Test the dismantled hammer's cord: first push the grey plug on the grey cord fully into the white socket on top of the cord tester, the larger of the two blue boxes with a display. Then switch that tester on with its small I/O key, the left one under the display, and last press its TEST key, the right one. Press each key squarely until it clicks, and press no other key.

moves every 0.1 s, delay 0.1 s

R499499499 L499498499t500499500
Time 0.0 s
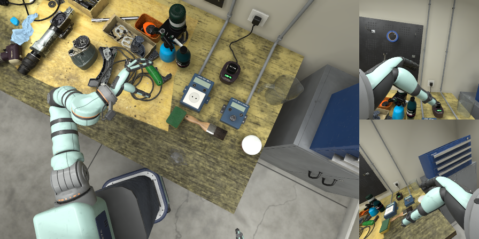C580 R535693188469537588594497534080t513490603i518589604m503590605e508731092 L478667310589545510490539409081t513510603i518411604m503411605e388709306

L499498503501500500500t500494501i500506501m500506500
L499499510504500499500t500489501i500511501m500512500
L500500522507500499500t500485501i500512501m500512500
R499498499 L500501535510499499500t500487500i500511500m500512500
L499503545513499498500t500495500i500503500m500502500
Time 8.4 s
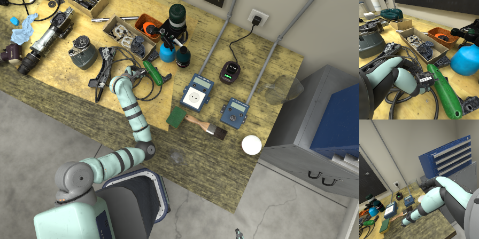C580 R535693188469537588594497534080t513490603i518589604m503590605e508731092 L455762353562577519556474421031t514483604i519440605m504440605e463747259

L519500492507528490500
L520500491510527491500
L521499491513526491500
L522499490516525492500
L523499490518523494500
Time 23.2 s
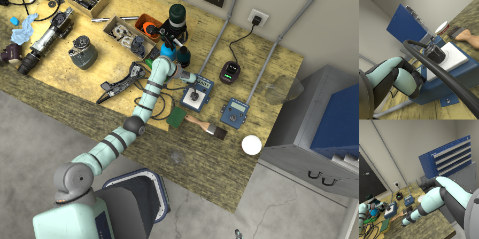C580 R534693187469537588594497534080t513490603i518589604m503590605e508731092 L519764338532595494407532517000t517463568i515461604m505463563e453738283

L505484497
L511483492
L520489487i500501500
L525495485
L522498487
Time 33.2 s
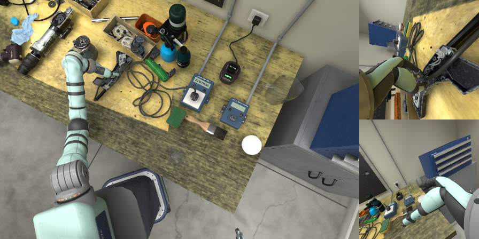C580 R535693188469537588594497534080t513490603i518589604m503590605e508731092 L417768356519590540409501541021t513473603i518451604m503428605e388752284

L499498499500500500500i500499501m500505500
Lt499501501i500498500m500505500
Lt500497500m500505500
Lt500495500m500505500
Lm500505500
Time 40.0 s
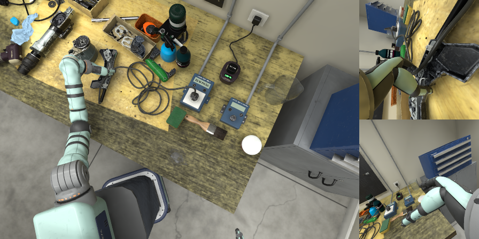C580 R535693188469537588594497534080t513490603i518589604m503590605e508731092 L410773360510590543403500523042t516490605i514434605m502435605e389754282

L498501500t500462489i503527494m501513497
Lt498489499i502504500m501498500
Lt497509500i500489500m500487500
Lt497512499i501487499m500486499
Lt497514499i501487499m499487499
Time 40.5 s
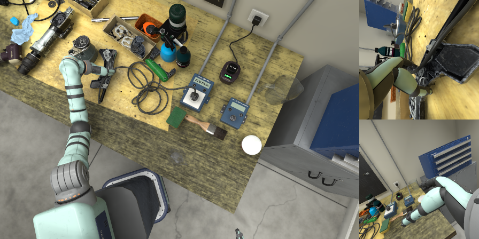C580 R535693188469537588594497534080t513490603i518589604m503590605e508731092 L410774360509590543402500521052t514492605i517428606m504426606e389755281

Lt499507499i500494499m499492498
Lt500502500i500499500m499496499
L500497499i500502500
L499491496m499501500
L498484492m499502501
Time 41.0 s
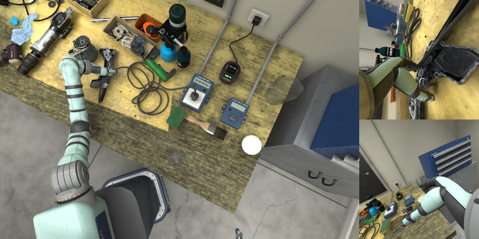C580 R535693188469537588594497534080t513490603i518589604m503590605e508731092 L410773360509590543402500521071t513502604i518420605m504416604e389755281

L497476488m499503501e491499497
L496470485m499503501e487497497
L496466485m499504501e481493498
L497463486t500503500i500497500m500500501e478489500
L497459488t500508499i500491499m500493500e477484504
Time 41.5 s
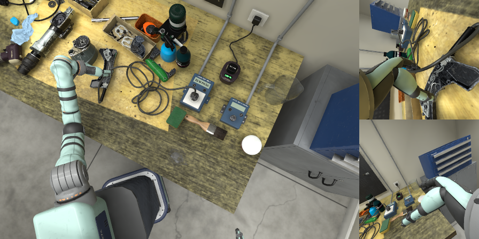C580 R535693188469537588594497534080t513490603i518589604m503590605e508731092 L408758354509590543402500521069t513502604i518421605m503419605e382753280

L497457490t500508499i500491499m500490500e477480507
L498462492t500506499m499491499e481480507
L499471494m499494499
L499482496
Lm498499499
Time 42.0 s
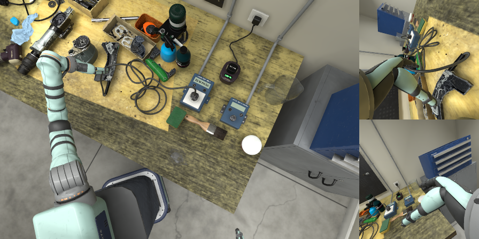C580 R535693188469537588594497534080t513490603i518589604m503590605e508731092 L407741350509590543402499521081t513511603i518411604m504407605e371744282

Lm498501500
Lm498502500
L500498499m499503500
L501502496498500500500
L503507493496500500500m499502500
L506512489493500501500m499502500
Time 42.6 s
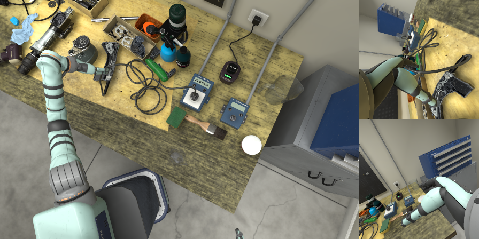C580 R535693188469537588594497534080t513490603i518589604m503590605e508731092 L408742349508591541402499521081t513511603i518411604m503409605e370743282

L509517486491500501500
L509520485490499501500
L509520486490499501500m501500500e502507495
L510520486490500502500e503506496
L510519486490500502500e502505497
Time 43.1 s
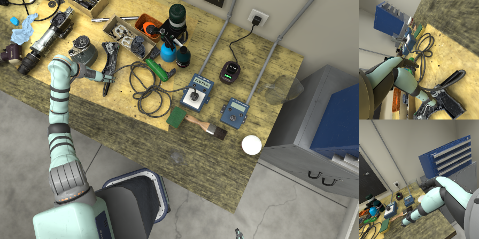C580 R534693188469537588594497534080t513490603i518589604m503590605e508731092 L413753341505597525402500520081t513511603i518411604m503410605e369746279

L507515489492500501500
L504510492495500500500
L502504495497500500500
hold
hold
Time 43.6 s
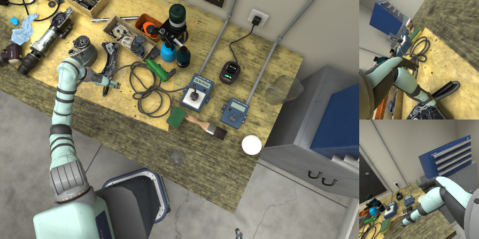C580 R535693188469537588594497534080t513490603i518589604m503590605e509731092 L416760337503599514402500520081t513511603i518411604m503410605e370747278

L499487497503501500500
L499475495505501499500
L498463492507500498500
L498453490509500498500e487486503
L498448490510500498500e488483505
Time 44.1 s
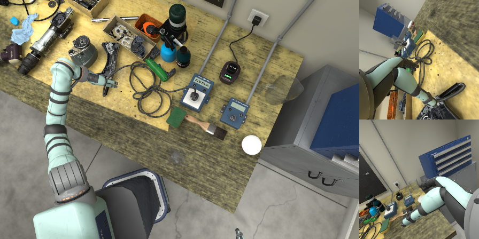C580 R535693188469537588594497534080t513490603i518589604m503590605e509731092 L416747335505597522402500520081t513511603i518411604m503410605e366744278

L499450491510500498500e489481506
L499460492508500499500e491483505
L499471494506500499500
L499484496
hold
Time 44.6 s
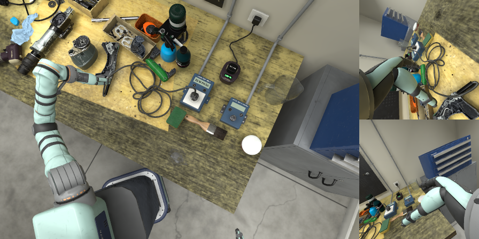C580 R535693188469537588594497534080t513490603i518589604m503590605e508731092 L415726332507593537402500520081t513511603i518411604m503410605e360735281

hold
hold
hold
L499498499
hold
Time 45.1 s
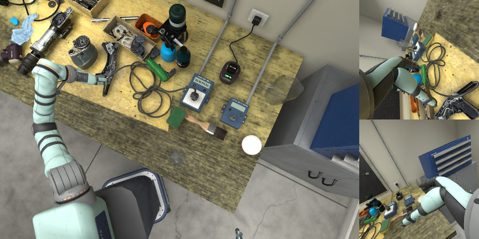C580 R535693188469537588594497534080t513490603i518589604m503590605e508731092 L415726332507593537402500520081t513511603i518411604m503410605e360734281

hold
hold
hold
hold
hold
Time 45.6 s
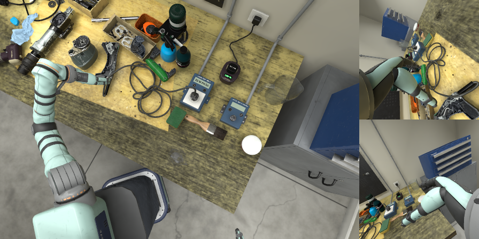C580 R535693188469537588594497534080t513490603i518589604m503590605e508731092 L415726332507593537402500520081t513511603i518411604m503410605e360734281

done
